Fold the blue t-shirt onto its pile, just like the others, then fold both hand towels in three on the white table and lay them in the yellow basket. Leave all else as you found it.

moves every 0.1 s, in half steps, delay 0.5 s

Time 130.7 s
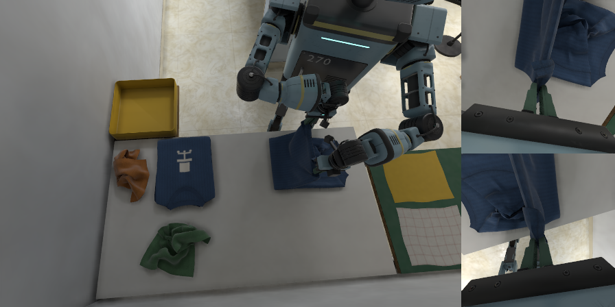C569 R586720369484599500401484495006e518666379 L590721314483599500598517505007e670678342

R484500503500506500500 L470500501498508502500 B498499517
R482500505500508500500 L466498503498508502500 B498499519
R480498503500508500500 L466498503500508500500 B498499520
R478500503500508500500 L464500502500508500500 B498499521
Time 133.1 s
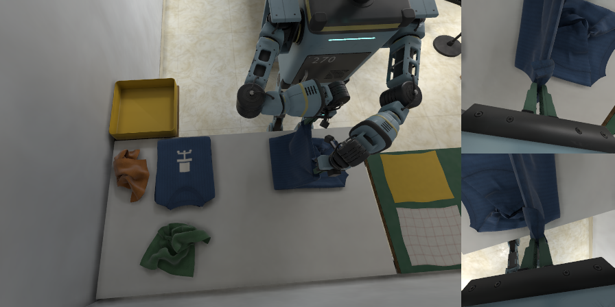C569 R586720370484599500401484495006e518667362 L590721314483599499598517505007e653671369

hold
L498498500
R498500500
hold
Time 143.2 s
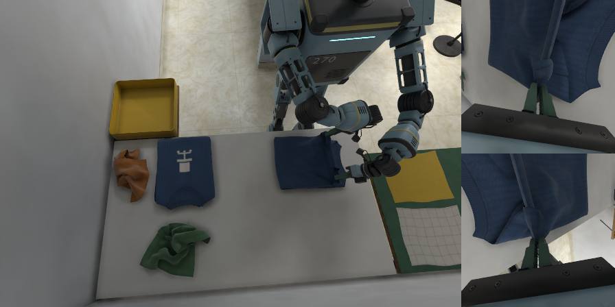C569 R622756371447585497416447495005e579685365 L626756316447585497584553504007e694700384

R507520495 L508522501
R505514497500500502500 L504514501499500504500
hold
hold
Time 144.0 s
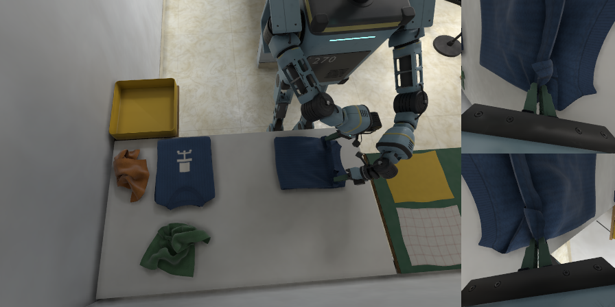C569 R625765369441581497419441496005e586690371 L629766317441581497581559504007e694705386

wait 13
R500500500500500500519 L500500500500500500517
hold
hold
hold
hold
hold
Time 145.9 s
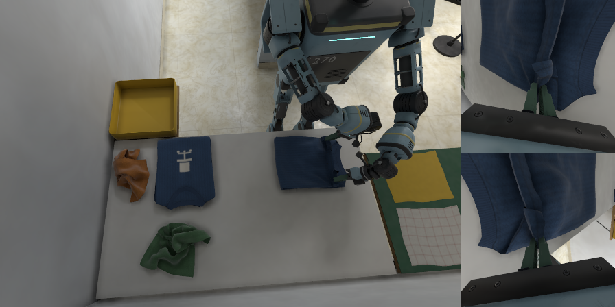C569 R625765369441581497419441496005e587691371 L630765316441581497581559504011e694705386

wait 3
R520496502501498494500e501508504 L518496499501500494500
R538488501501498486500e499510506 L535490500502500488500
R544480502502500476500e493492495 L544480502502500480500
R540472501502500470500e479478480 L542470502501500474500
R526462501502500470500e463476469 L526462501501500472500
R508456501502500470500e448480464 L510458502504500470500
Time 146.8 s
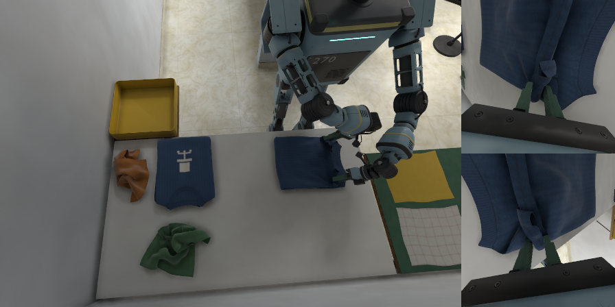C569 R626765369442581497419442496024e587691371 L630765317441581497581559504024e695705386

R492448499502500470500e432476461 L494446499502500468500
R482444497501500472500 L486440499502500468500
R474452499502500478500 L482450501501500474500
R474462499503502484500 L480460498502500480500
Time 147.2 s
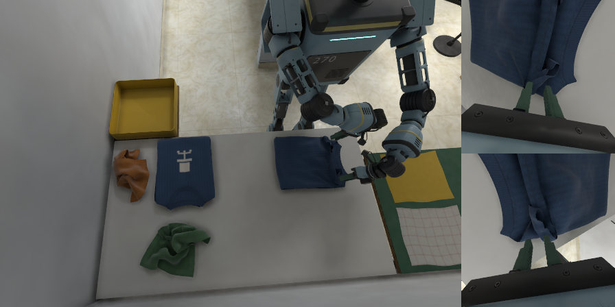C569 R635760370457590497410457495024e583688368 L639760317455589497589545505024e699698385

R486480499 L488478500
R496494499500500498500
L502502500500502500500
hold
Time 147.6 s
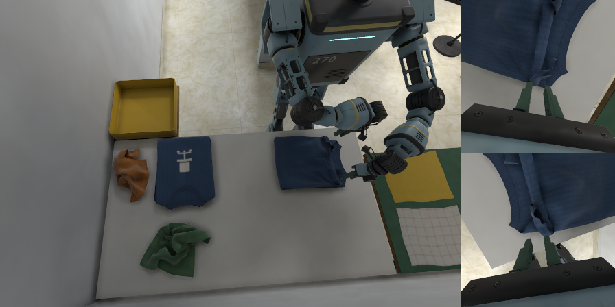C569 R633749370478597498403477494024e568684361 L637749317476597499597524506024e695689379

hold
hold
hold
B500498496
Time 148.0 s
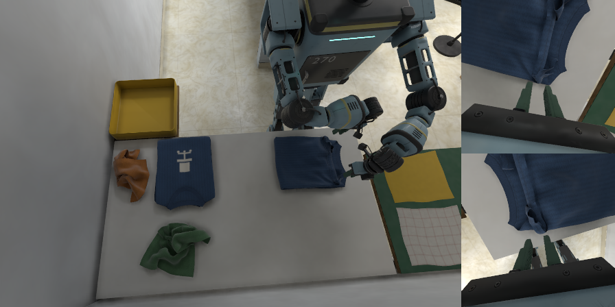C569 R630745370483599499402483494024e563683359 L635745317483599499598517506024e693687377

B502494486
B504487471
B505480455
B506473443
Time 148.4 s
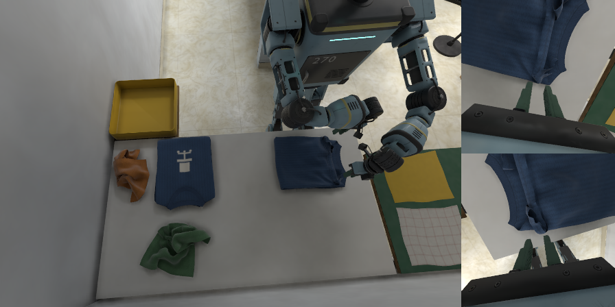C569 R630745370483599499402483494024e563683359 L635745317483599499598517505024e692687377

B507470435
B508468430
B508467429
B507468431
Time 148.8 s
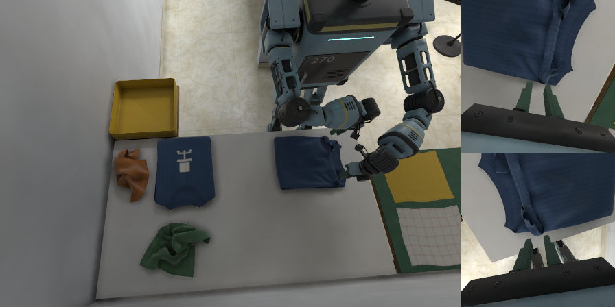C569 R625745368482598499402482498024e557683360 L628745315482598500598518501024e687687373

B506472438
B506477448
L504498501 B505483461
B503489475
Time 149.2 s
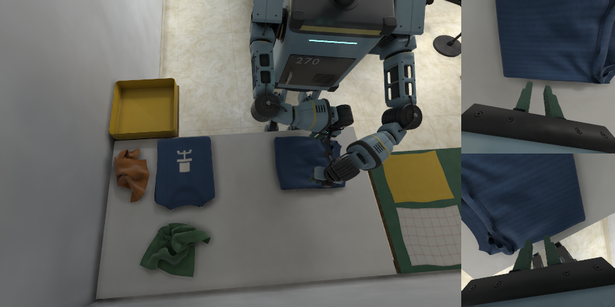C569 R597745362483599503403483517024e530683367 L589745310483599503597517483024e659687355

hold
hold
hold
hold
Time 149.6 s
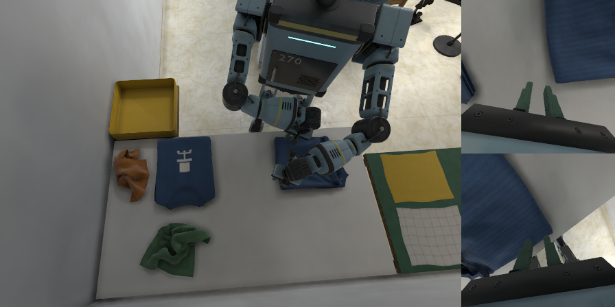C569 R568745362484599506408483535024e504683380 L551745312484599506592517465024e629687343

hold
hold
hold
hold
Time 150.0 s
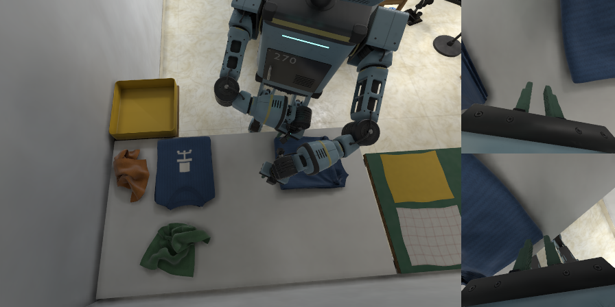C569 R562745363484599507409483539024e498683383 L543745313485599507590517461024e621687341

R501508504499494498518 L510510499499494498518
R500520506498486494500 L523520500498486494500
R501532510500478492500 L537532500498478492500
R501538512499474490500 L548536499497472490500
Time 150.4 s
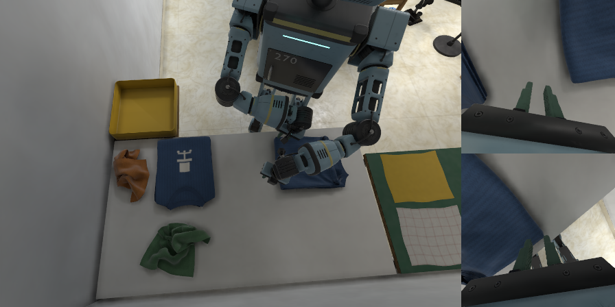C569 R562745363484599507409483539024e498683383 L543745313484599507590517461024e622687341

R502542516499470488500 L554542499499470488500
R501542516497470488500 L554544501499470488500
R500542515497470488500 L552542500499470488500
R502540514499470488500 L550540500499470488500
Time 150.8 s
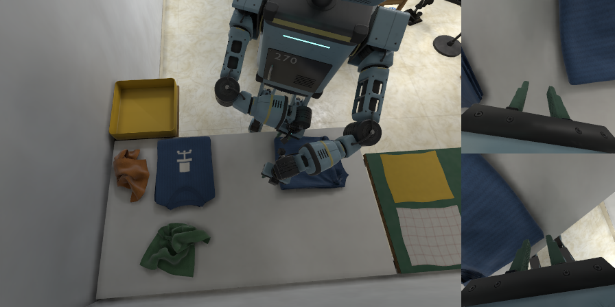C569 R562748364486599505407485532042e497685384 L546748313487599505593514467042e625688341

R501534512499476490500 L542534501497476490500
R501526510498484494500 L529524500498482494500
R501512504499492496500 L515512500
L506504500
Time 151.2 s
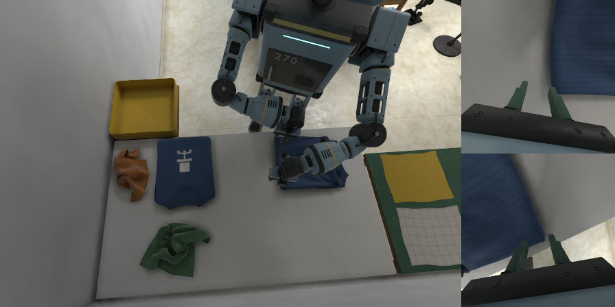C569 R563756366493600502401492514042e494688386 L556756313493600502599507486042e630691342

hold
R498500501500500500500
hold
R500500500
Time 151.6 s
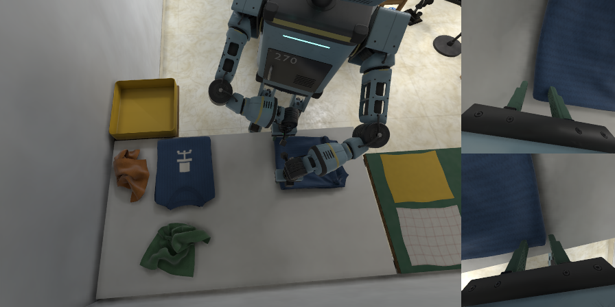C569 R563763369499600500400499495042e490692389 L566763313500600500600500505042e635694343

hold
R499506498 L500506500
R499514498 L500514500
R498518499 L500518500499500498500
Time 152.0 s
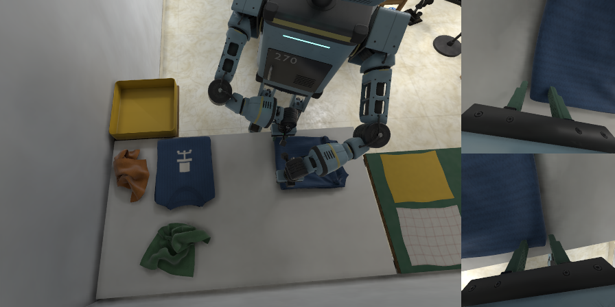C569 R563763369500600500400500495042e490692389 L566763313500600500600500505042e636694343

R497518497e502502499 L502518499
R497516497 L502518501
R499514496 L502516501
R499510498 L500508500
L500504500
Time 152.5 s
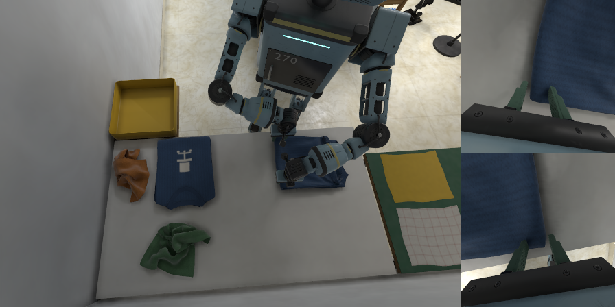C569 R563765369500600500400500495042e490694390 L566765313500600500600500505042e635695343

hold
hold
hold
hold
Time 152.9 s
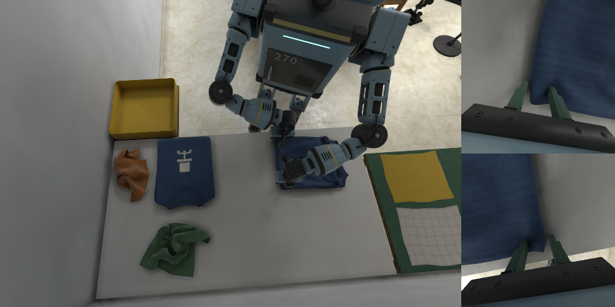C569 R562769368500600500400500495042e491694390 L566769313501600500600500505042e634696344

hold
hold
L500502500
R500504500 L500504500
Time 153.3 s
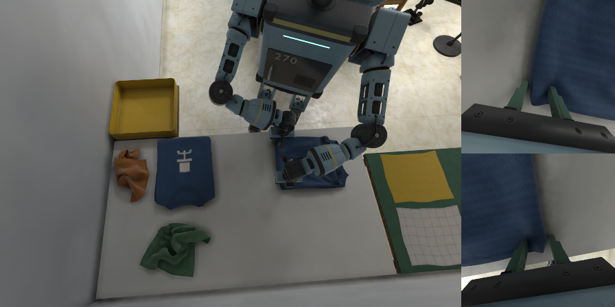C569 R562769368500600500400500495042e491694390 L566769313501600500600499505042e634696344

R500506500 L500506500
R500506500
R500506500 L500504500
L500504500
L500506500
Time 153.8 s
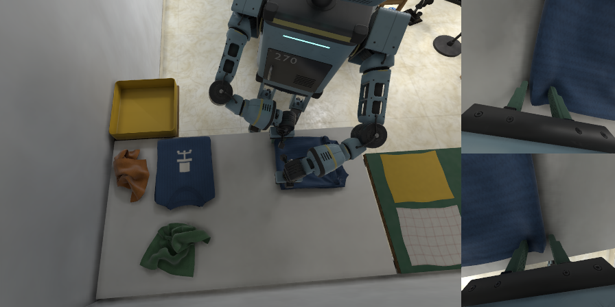C569 R562769368500600500400500495042e491694390 L566769313501600500600499505042e634696344

R500502500
R500504500
hold
hold
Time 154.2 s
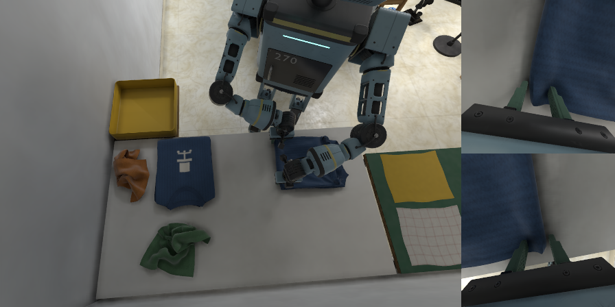C569 R562770368500600500400500495042e491695390 L566770313501600500600499505042e634697344

R500502500500500500486 L500502500500498500490
R502502499 L504504499500498500490
R506502500 L506504498500500500490
L506504500501500502496
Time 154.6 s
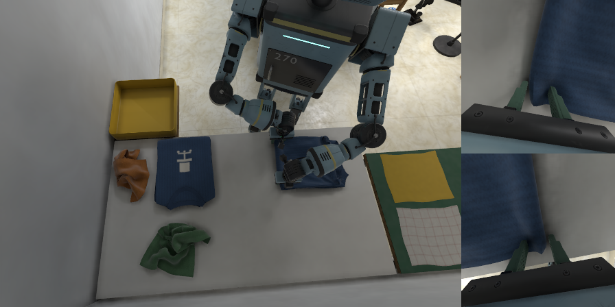C569 R562770368500600500400500495042e491695390 L566770313501600500600499505042e634697344

hold
hold
hold
hold
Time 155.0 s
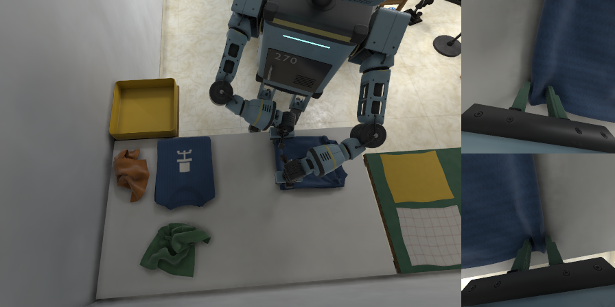C569 R563770368501600500400501495028e491695390 L567770313501600500600499506030e634697344

hold
R502502499500500500490 L500504500500500500490
R504502499500500500490 L504504499500500500490
R506504500501500502494 L508504500500500500490
R506504500 L506504498500500500495
L504506499
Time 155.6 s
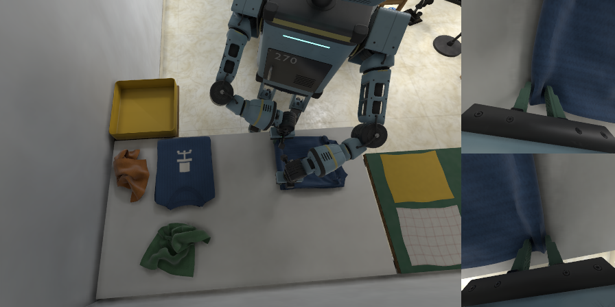C569 R563770368500600500400500495028e492695390 L567770313500600500600500506028e635697344

hold
R502504501
hold
hold
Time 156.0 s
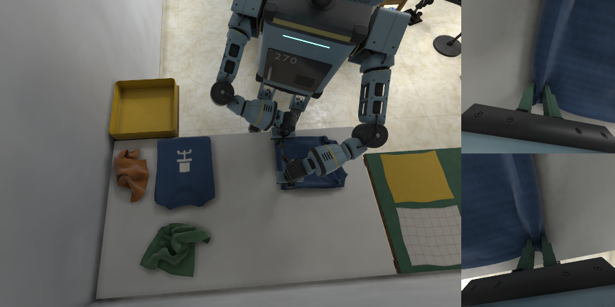C569 R564770368500600500400500495015e492695390 L568770313500600500600500506016e636697344

R502504499499500498492 L502504499500500500492
R504504501499500498492 L504504499500500500492
R509504502500500500495 L508506500500500500492
L508506500500502500495
L506506498500500500495
hold
